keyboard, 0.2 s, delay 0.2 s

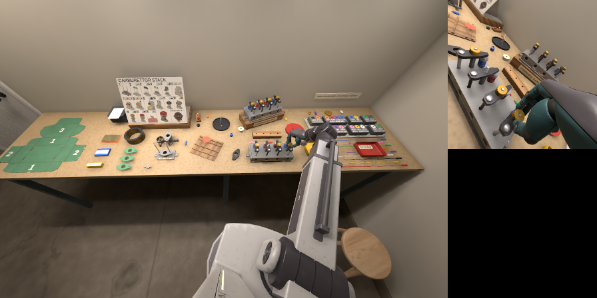R 398 705 538, -2 100 -1, -39 1 92, 16, tips 15 30 122, 24 62 122, 6 61 123, -8 29 71, -17 30 61. Base. Camera 1679, 0 82 58, 100 0 0

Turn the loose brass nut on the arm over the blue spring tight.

> f1 e22 x15 index 0 -1 0 ring 0 0 -1 little 0 1 -1
